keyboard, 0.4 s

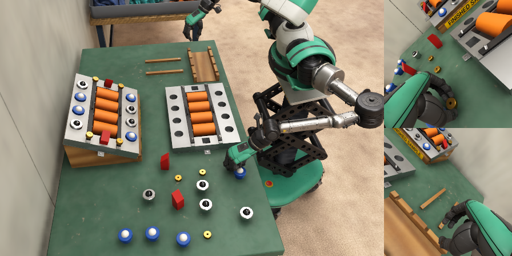R 7 920 1604, -1 100 0, -93 0 -37, 24, tips 15 27 124, 24 66 125, 6 66 126, -10 40 66, -21 39 59. L 163 1049 870, 0 100 -1, 99 1 12, 21, tips 15 -26 125, 24 -63 126, 6 -62 126, -10 -40 66, -22 -40 59. Base. Camera 1061, 0 70 72, 100 0 0

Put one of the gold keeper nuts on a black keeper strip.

L> a1 r5 w1 x17 thumb 1 -11 -3 index 0 6 -1 middle -1 6 -3 ring 0 -1 -5 little 1 0 -3
